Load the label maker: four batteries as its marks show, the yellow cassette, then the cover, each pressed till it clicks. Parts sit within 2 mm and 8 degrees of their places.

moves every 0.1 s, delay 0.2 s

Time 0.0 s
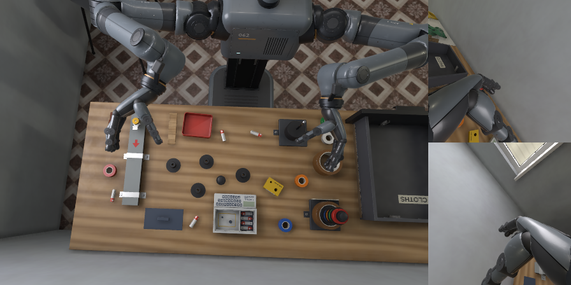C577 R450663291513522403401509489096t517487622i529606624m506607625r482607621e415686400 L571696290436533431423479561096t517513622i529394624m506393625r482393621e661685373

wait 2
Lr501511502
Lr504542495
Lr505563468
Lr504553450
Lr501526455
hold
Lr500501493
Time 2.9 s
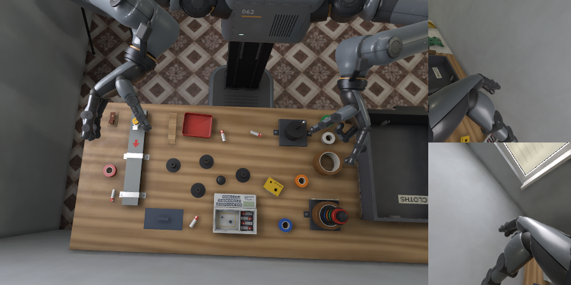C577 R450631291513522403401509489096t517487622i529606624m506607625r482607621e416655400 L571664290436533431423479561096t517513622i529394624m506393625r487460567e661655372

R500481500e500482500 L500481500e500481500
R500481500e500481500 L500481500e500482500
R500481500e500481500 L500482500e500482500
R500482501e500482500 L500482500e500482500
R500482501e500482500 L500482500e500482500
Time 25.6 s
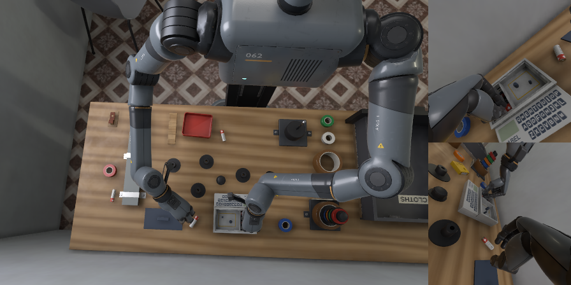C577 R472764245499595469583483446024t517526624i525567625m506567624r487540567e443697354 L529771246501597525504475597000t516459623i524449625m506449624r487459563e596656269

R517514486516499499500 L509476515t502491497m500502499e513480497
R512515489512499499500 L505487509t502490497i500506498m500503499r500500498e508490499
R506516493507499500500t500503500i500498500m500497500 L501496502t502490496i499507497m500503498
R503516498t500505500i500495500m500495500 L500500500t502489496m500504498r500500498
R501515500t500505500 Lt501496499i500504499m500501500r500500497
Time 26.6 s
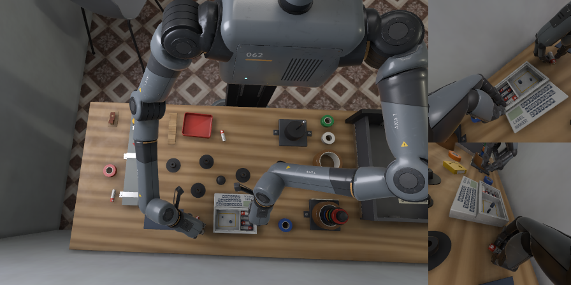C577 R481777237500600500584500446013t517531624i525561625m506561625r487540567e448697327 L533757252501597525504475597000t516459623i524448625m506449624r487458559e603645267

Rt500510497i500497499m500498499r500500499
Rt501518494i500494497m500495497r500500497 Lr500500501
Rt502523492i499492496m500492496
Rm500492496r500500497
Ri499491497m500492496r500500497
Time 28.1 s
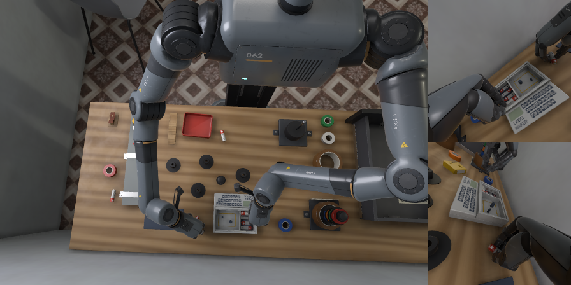C577 R481777237500600500584500446008t517533623i524558624m506558624r487541558e448697327 L533757252501597525504475597000t516459623i524448625m506449624r487459561e603646267

Re485486490
Re486486489
Re488486489
Re489486489
R501504500e491486488
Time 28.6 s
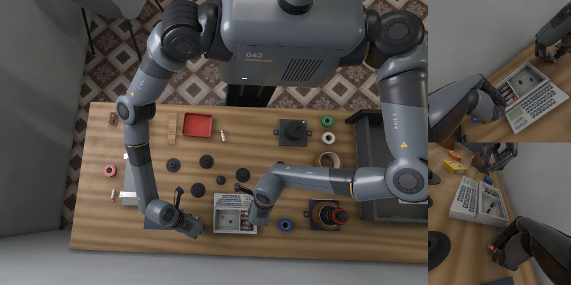C577 R481777237500600500584500446008t517533623i524557624m506558624r487542557e441690323 L533757252501597525504475597000t516459623i524448625m506449624r487459561e603645267

Re492487488
Re493487489
Re495487489
Re496488489 Lt500498499
Re497489489
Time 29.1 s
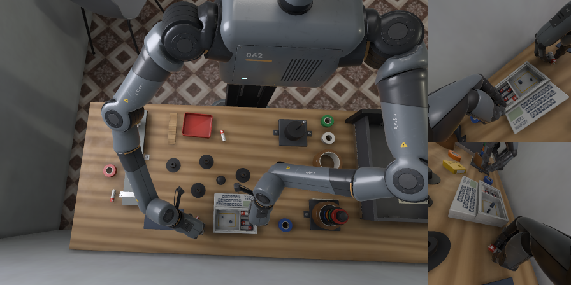C577 R481777237500600500584500446008t517533623i524557624m506558624r487542557e435681316 L533757252501597525504475597000t516459623i524448625m506449624r487459561e603646267

R502495500498502499500 L498500509498503502500t501500500i500499500m500498501r500500501
R506481500495504498500 L495499523495508505500t500507501i501493501m500492501r500501503
R512470501490509497500 L493499541491516509500t500514501i501485501m500486501r500501505
R518466503484515496500 L490499556487524512500t500514500i501485500m500486500r500501505e518519509
R524470504482519493500 L488500564485530512500t500510500i501490499r500500503e514522510
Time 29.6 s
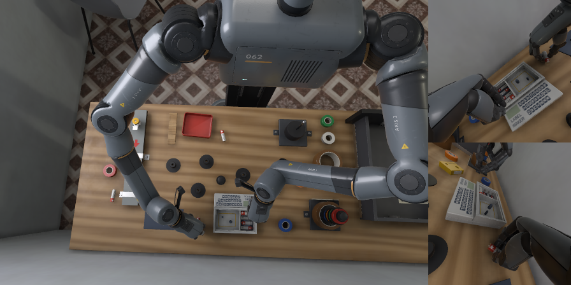C577 R482774236501600497582498443008t517533623i524558625m506558624r487542557e430674313 L532757256499598521510479597000t516460623i524446625m506447624r487459562e605647268

R528476502482521491500 L488501565485533511500e517530515
R531484500484522490500 L487504563487535509500e521536520
R534489499486522489500e526545539 L487506562487536506500t501500500i500501500e519537523
R536494499488523488500e538549539 L488509561488535503500i500501500e508531519
R536499500489523487500e546545531 L488511562491534501500e500527516
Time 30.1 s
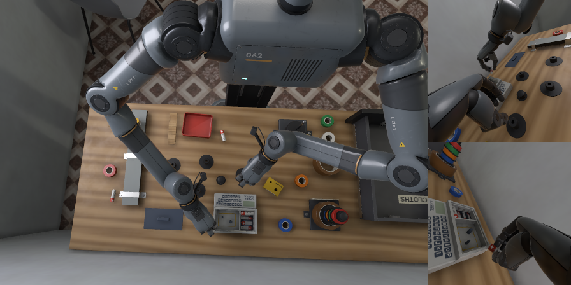C577 R495759236507594466557468424008t517533623i524558625m506558624r487542557e427679329 L525757287485599501561509579025t516474623i525432625m506433624r487460567e615661275

R539504500491523485500e551538520 L488514556494530499500e497526516
R543509499494523484500e555532509 L489517547496523498500e490522511
R542514498497520486500e552524500 L492515533498516499500
R536516497500516489500e545517495 L495511519500509499500
R525514498501511493500 L498506508501504499500
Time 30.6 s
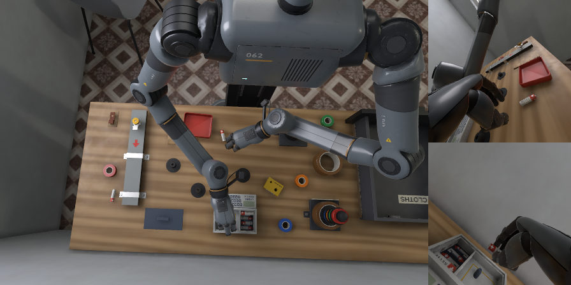C577 R516759235512584447510445417008t517533623i524558625m506558624r487542557e451701342 L519763317482598495593519532024t517474623i525433625m506433624r487460567e614676283

R514509500501506496500 L499502503
R506505501
hold
R500501500501500500500
hold
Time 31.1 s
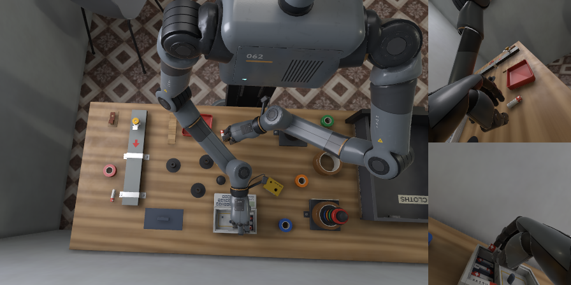C577 R529765233513582445488446417008t517533623i524558625m506558624r487542557e466706340 L518766323482598496595518524024t517474623i525433625m506433624r487460567e611678284

hold
hold
Rt503519494i499490496r500501499
hold
hold
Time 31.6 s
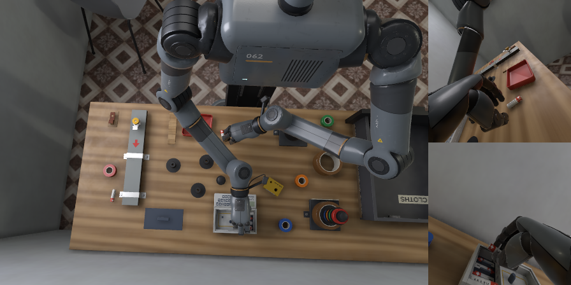C577 R529765233513583445488446416008t517533623i524558625m506558624r487542557e467706340 L518766323482598496595518524024t517474623i525433625m506433624r487460567e611678284

L500500501
hold
hold
R501501500
R504503498499499500500
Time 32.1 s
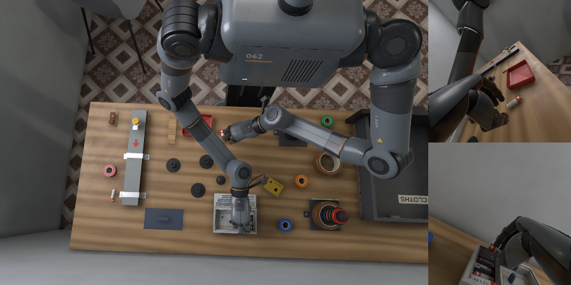C577 R529765233513583445488446416008t517533624i524558624m506558624r486543556e467706340 L518766323482598496595518524024t517474623i525433625m506433624r487460567e611678284

R508505496498498500500
R507507496498498501500
R504507498
R499504500
R497501501
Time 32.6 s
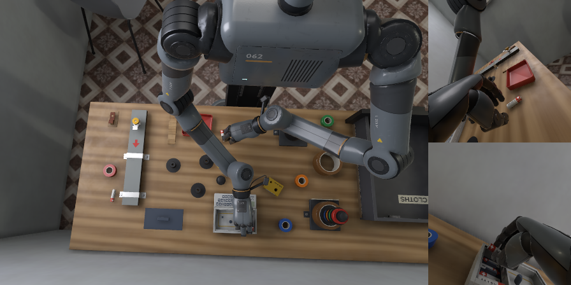C577 R531768232513582444491445417008t517533624i524558624m506558624r486543556e468706337 L518766323482598496595518524024t517474623i525433625m506433624r487460567e611678284

R498501501500500504500
R500502500500500509500t501515495i499492497m500494497
R500502501500500508500t500505499i500497499m500498499
R500501502500500504500t500499500i500501500m500501500
R500500502t500499500i500501500m500501500
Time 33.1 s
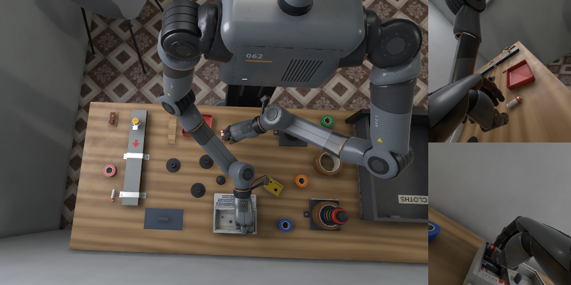C577 R531769232507582444495444417008t517533624i524558625m506558624r486543556e469706336 L518766323482598496595518524024t517474623i525433625m506433624r487460567e611678284

R500499501502500501500t500498500i500501500m500501500
R501495499508500502500t500498500i500502500m500502500
R502493498514501502500t500501500i500500499m500499500r500499502e507502506
R502493498517501503500t500503500i500499500m500499500r500499505e503500497
R503496498518500504500i500499500m500499500r500499505e503499490
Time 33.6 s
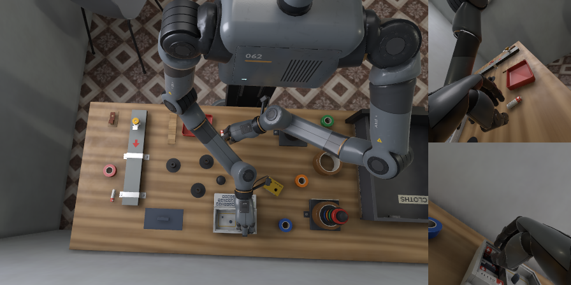C577 R531768233504587450497450413013t517530624i525560625m506560624r486543556e471707338 L517766323482598496595518524024t517474623i525433625m506433624r487460567e611678284

R502498498515499503500r500499505e503498489
R502499499510500502500r500499505
R501499500505500501500r500499505e500499493
hold
R499500500r500499502
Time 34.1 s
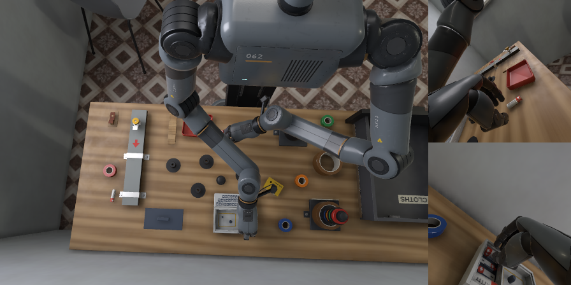C577 R532766232499596473499473404009t517534624i525559624m506559624r487541564e473706335 L517766323482598496595518524024t517474623i525433625m506433624r487460567e611678284

hold
Rt500504500i500498500m500497500
Rt500506500i500496500m500495500
R499500500i500495500
R499501500t500506500i500495500m500495500
R500502500i500495500m500496500
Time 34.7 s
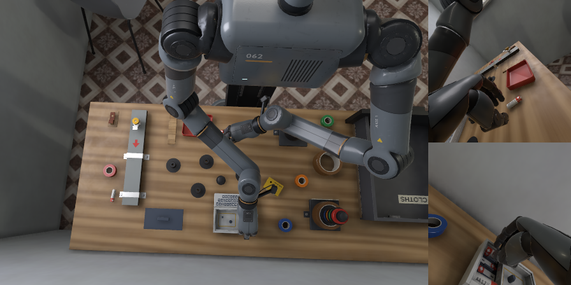C577 R532766232499596474499474404002t517537624i524557625m506556625r487540567e472706334 L517766323482598496595518524024t517474623i525433625m506433624r487460567e611678284

R500504500t501511496i500495498m500495498r500500499
R500507500t503526488i499487494m500488493r500500497
R500510500t504527487i499486494m500488493
R500512500501500500500t503521491i499488496m500491496r500500497
R500506500t503518493i499490497m500493498r500500497
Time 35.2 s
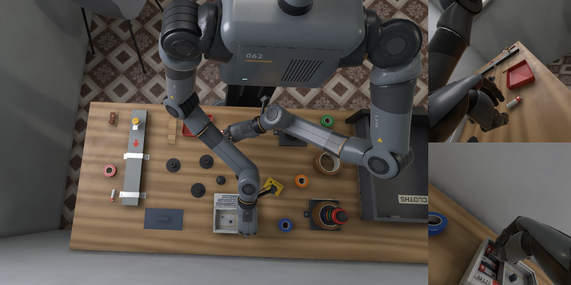C577 R532768232499596473499473404000t516544623i524553624m506550623r487540565e473706334 L517766323482598496595518524024t517474623i525433625m506433624r487460567e611678284

R500500500t502512495i499492497m500496499r500500497
R499503499t502510496i499494497m500498499r500501498
R499509499t501509497i500494498m500498499
R499513500t502514495i499492497m500496499r500501500
R499516501i499493497m500497499
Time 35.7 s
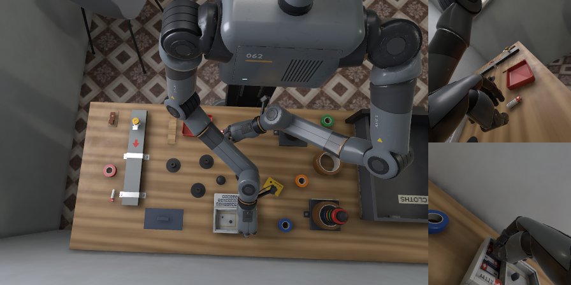C577 R532770232499597474499474403000t517543623i524552624m506548622r487541561e473706333 L517766323482598496595518524024t517474623i525433625m506433624r487460567e611678284

R499517500t501509497i500496498m500499500r500500501
Rt501506498i500497499m500501501
Rr500500502
hold
R499514500 L499501497
R499504500 L491505499501500496500
R498491500 L482510503502500491500
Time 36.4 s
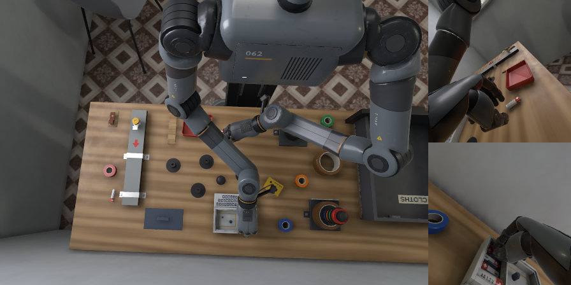C577 R532770232499596472499472404000t517543623i524552625m506548622r487541563e474706333 L517766324482598496596518524024t517474623i525433625m506433624r487460567e611678284

R497477505 L478513505503499489500
R494467512e484499512 L479515507503499489500e463505499
R492470518t501507498i500495498m500498499 L486514506501500493500
R493476517t501508497r500500499 L494514503500500497500t500498500i500503500m500502500
R497487510t501509497m500497499 L499514501t500496500i500505500m500504500
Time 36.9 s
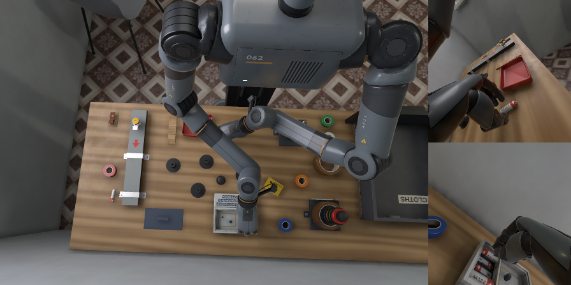C577 R531762235499597474499474403000t517543623i524553625m506550624r487541563e470707337 L510772325497600500597503525024t517474623i525433625m506433624r487460567e597681283

Rt501510497i500494498r500500498 L501513500m500504500
Rt501511496m500496498 L501508499500500500500t500497500i500505500m500505500
Rt500503499i500497499m500499500r500500497 Lt500497500i500505500m500505500
Rt500501499m500501500r500500499 Li500505500
Ri500498499r500500501 L500503500t500496500i499506499m500505500
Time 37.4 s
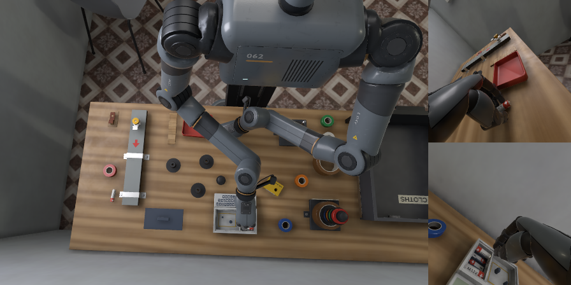C577 R529755239499597474499474403000t517544623i524553625m506550624r487541561e466706341 L508778326500600500597500525016t517470623i525438625m506437624r487460567e594684286

R500500500r500500503 Lt500499500i499506499m500505500
Rt500503499i500498499m500499500r500500502 Lt500501500i500503500m500502500
Rm500499500 Lt501494498i500504498m500502498r500500499
Rr500500499 Lt501486496i499507498m500505497r500500497
Lt502479493i499509496m500508496
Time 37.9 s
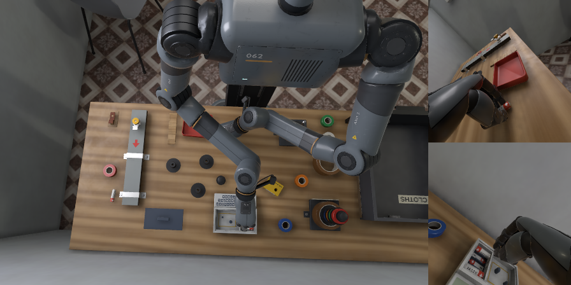C577 R529755239499597474499474403000t517543623i524554625m506550624r487541562e466706341 L508778326500600500597500525011t517469623i524442625m506442625r487460567e594684286

Lt502480494r500500497
R498499500499500500500 Li499509496r500500497
R486497501495501498500 Lr500500497
R472494502491502497500 L501500499m500508496r500500497
R460490504487503496500 L500487499e500491492
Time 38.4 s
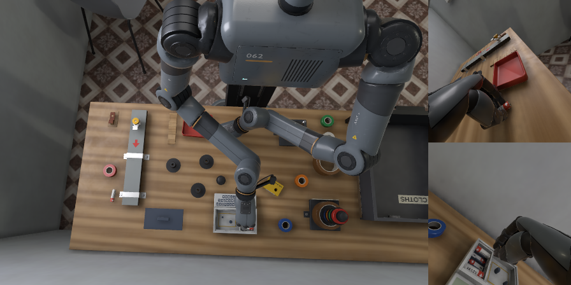C577 R528755240499596474499474404000t517542623i524553625m506550624r487541561e466706341 L508778326500600500597500525008t517467623i524443624m506443624r487460563e594684286

R454487504484503495500 L501471497i499510497r500500497e502484486
R452486505484504495500 L504465487497496503500e512483486
R451486505485505496500 L508468476494493507500e523486491
R451485504486505497500 L511476470493490510500r500499499e529492498
R451486503488505498500 L511483467493488511500e530497504
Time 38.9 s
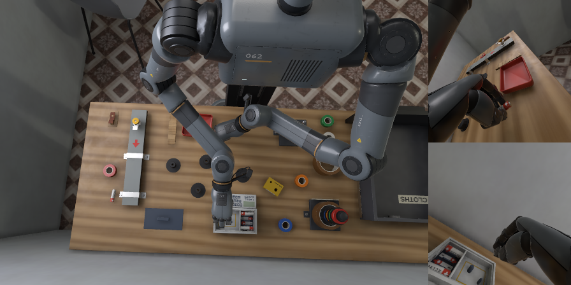C577 R508749241504588452491453412000t517542623i524553625m506550624r487541561e453702355 L508768324498600499596502527008t517467623i524443625m506443624r487460559e596679282

R451486503490506499500m500501500 L511489466493486511500e529500507
R451486503492507501500m500501500 L511492466494486511500i499510496r500499499e526502509
R451486503495507502500 L511494467495486511500e523502510
R451486502498508503500m500499500 L511496466496485510500e519502510
R452487502500508505500m500499500 L511497466497484510500e516503509
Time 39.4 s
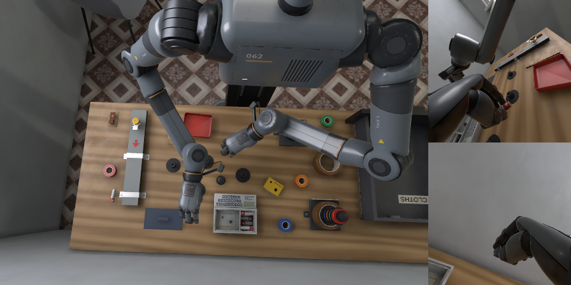C577 R481741242500576435481437425000t517543623i524553625m506551624r487541561e440693365 L513759306481597484586524546008t517467623i524443625m506443624r487459557e611677283

R453488502502507506500e486486507 L511498466499484510500e514503508
R457491502503506506500e487486505 L510498465500484510500e511503508
R464493501503506505500e491489503 L510499464501484509500e509503507
R476496500503504504500 L510500464502484508500e507503506
R487498500502502502500 L511500463503483507500e505503505
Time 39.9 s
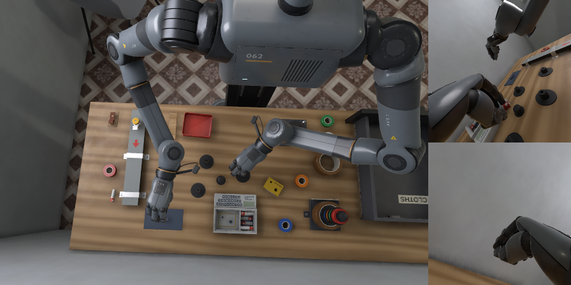C577 R455735243486576437476435427000t517543623i524554625m506550624r487541561e432685369 L519757287470592473563540567008t517467623i524443625m506443624r487458557e620678288

R495500501501501501500 L510500462504483506500e503502504
L510501461505483505500e501501503
L511503460506483503500e499501501
L511503459507483502500e497501499
L510504457508483500500e495500497
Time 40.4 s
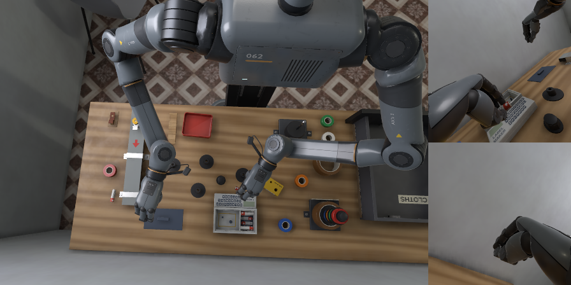C577 R447734244481578440476437426000t517543623i524554625m506550624r487541561e431683370 L524757266468590470533541585008t517467623i524443625m506443624r487458557e623678290

R500500499 L510505457508484498500e491500495
L510506459507486497500e489499493
R500500500 L509506463507488497500e488499492
L506505474505492497500e490499494
L503503487503496498500
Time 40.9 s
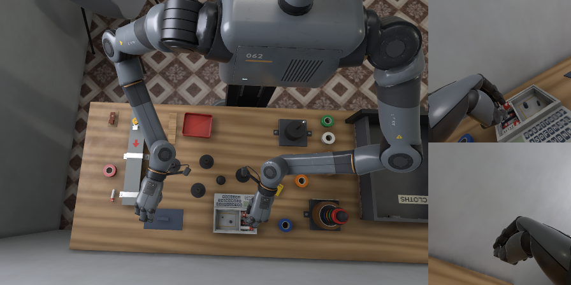C577 R447734244480577440476437426000t517543623i524554625m506550624r487541561e431683370 L529760243477594474506528596008t517467623i524443625m506443624r487458557e620678288

L501502495501498499500
L501500498
Rt500502499
Ri500498500 L500500500
hold
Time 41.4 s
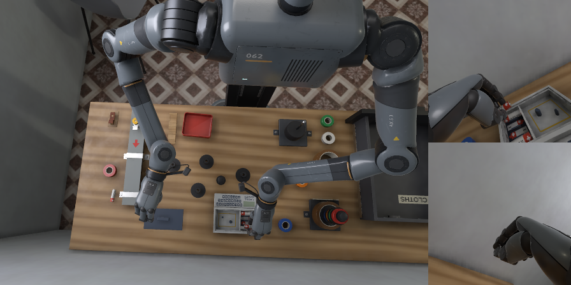C577 R447734244480577440476437426000t517543623i524554625m506550624r487541561e431683370 L531762236482596478499522597008t517467623i524443625m506443624r487458557e617678286

Lt503482494r500499500
Ri500498499
hold
L500501501
L498505502
L495511504501501499500
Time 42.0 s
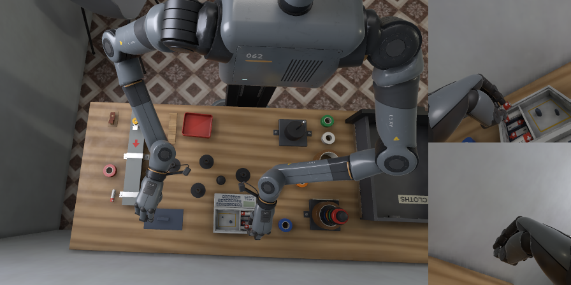C577 R447734244481577440476437426000t517542623i524553625m506550624r487541561e431683370 L531762235482596478499522597008t517467623i524443625m506443624r486457557e617678286

L494513505502502499500
L495513504
L497511503501501500500
L499509502
L502505500e499500499
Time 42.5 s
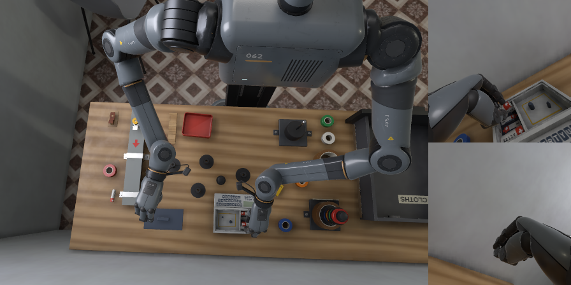C577 R447734244481577440476437426000t517542623i524553625m506550624r487541561e431683370 L529768237482596480501521598008t517467623i524443625m506443624r486457557e614681287

L503502500500500499500e500498498
L501502499499500493500e492499496
L498504500499500487500t502486495i499508497m500506497
L498504501500500488500t501495499i500503499m500502499
L499502502500500494500t500501500i500499500m500499500
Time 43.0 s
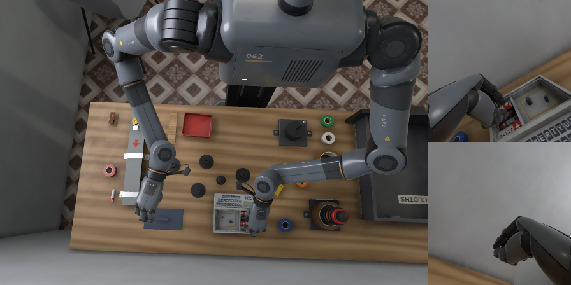C577 R447734244480577440476437426000t517542623i524553625m506550624r487541561e431683370 L529771238486597480502520598008t517467623i524443625m506443624r486457557e611681287

L500499502500500498500t500501500i500499500m500499500
L500498501t500502500i500498500m500498500
L499495500504500500500t500502500i500498500m500497500
L499492499509500499500t500498500i500500499m500499500r500503510
L499493497512499498500t500492499i500503499m500503500r500503509
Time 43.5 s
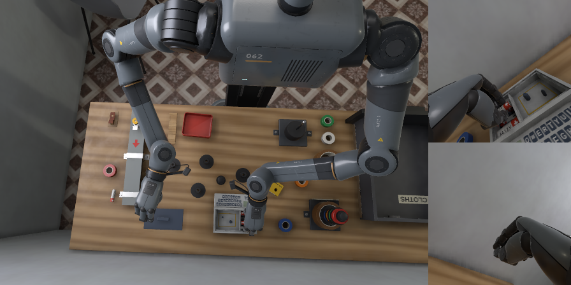C577 R447734244480577440476437426000t517542623i524553625m506550624r487541561e431683370 L529771238497598480505520598012t517469623i525441625m506441624r486457557e607682286

L498495497512499499500t500498500i500501500m500501500r500502508e498489491
L499497498509500499500t500497500i500501500m500501500
L500497499506500499500t500501501i500498501m500499501
Rt500503499 Li500499500m500499500
Lm500499500
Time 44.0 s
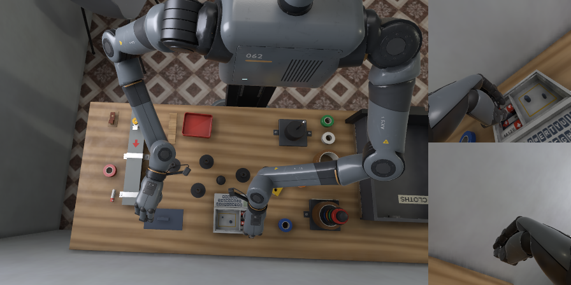C577 R447734244481577440476437426000t517542623i524553625m506550624r487541561e431683370 L529769238500600498504502600008t517466623i525442624m506441624r487460566e608677283

L500500500
Ri500498499
Lt500496500i500502500m500502500
Lt500494500i500504500m500505500
L500501500t500494500i500504500
Lt500494500i500505500m500505500
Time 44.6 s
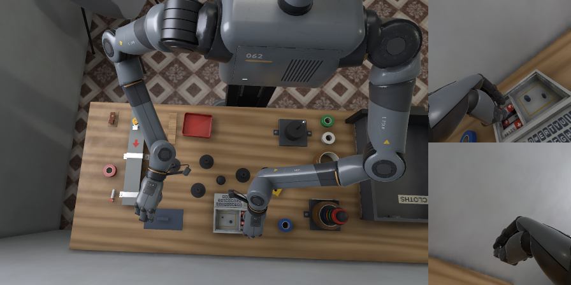C577 R447734244481577440476437426000t517542623i524553625m506550624r487541561e431683370 L529768238500600500504500600007t517465624i525441625m506441624r487460566e607677282

Li500505500m500505500
Lt500494498i500503499m500503499
L500501500t502480492i499510496m500509496r500499498
L500504500t503478491i499511496m500509495r500500497
L500507500t502484494i499509497m500507497
